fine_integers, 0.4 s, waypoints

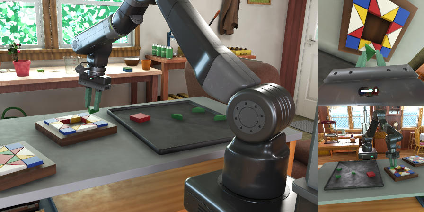R 707 185 949, 8 12 -99, 80 59 14, 28. Base. Camera -445 547 1278, 84 -47 -26, -48 -87 2
70658,18491,94926,13973,27848,2225,2755,0,0,0

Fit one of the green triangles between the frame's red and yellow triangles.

71320,26597,94353,10531,29015,2832,2266,1,-1,0
